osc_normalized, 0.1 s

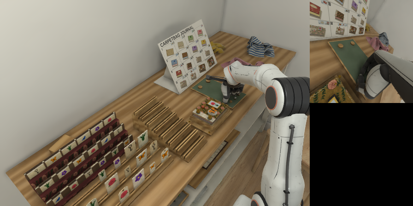R 484 -494 808, 0 0 -100, 37 -93 0, 0, tips 25 51 154, 26 79 156, 9 62 104, -14 57 93, -30 56 84. Base. Camera 92 474 1634, 52 -56 -65, -75 -66 -3

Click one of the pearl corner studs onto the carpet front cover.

[0.000, 0.000, 0.000, 0.000, 0.000, 0.000, 1.00, 0.000, 0.011, -0.004, -0.002, -0.007, -0.002, 0.000, 0.003, -0.007, 0.000, 0.000, -0.006, 0.002, 0.001, -0.006, 0.000, 0.000, 0.000]
